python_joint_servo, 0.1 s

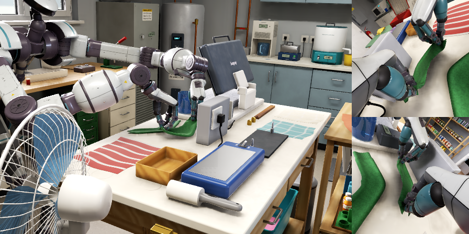R joints 91 25 -51 88 59 -74 3, 849 1 945, 1 1 -100, 71 71 1, 0, tips 22 47 154, 31 63 155, 6 60 154. L joints 108 41 -75 75 94 -59 -24, 903 179 947, 1 -2 -100, -60 80 -2, 0, tips 21 -45 155, 31 -62 155, 7 -60 155. Torso joints 410. Base. Camera 1574 -1301 1417, -44 85 -28, 88 47 4
right.servo_j([1.583, 0.437, -0.896, 1.537, 1.029, -1.296, 0.060])
right.gripper.move(0.000)
right.move_thumb(0.022, 0.047, 0.154)
right.move_index(0.031, 0.063, 0.155)
right.move_middle(0.006, 0.060, 0.154)
left.servo_j([1.879, 0.708, -1.315, 1.303, 1.649, -1.025, -0.425])
left.gripper.move(0.000)
left.move_thumb(0.021, -0.045, 0.155)
left.move_index(0.031, -0.062, 0.155)
left.move_middle(0.007, -0.060, 0.155)
torso.move(0.410)
base.move(0.000, 0.000, 0.000)

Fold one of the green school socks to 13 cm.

right.servo_j([1.581, 0.455, -0.889, 1.623, 1.022, -1.339, 0.124])
right.move_thumb(0.025, 0.080, 0.140)
right.move_index(0.028, 0.041, 0.145)
right.move_middle(0.007, 0.051, 0.149)
left.servo_j([1.885, 0.755, -1.303, 1.383, 1.651, -1.048, -0.400])
left.move_thumb(0.025, -0.080, 0.141)
left.move_index(0.028, -0.042, 0.146)
left.move_middle(0.007, -0.051, 0.150)
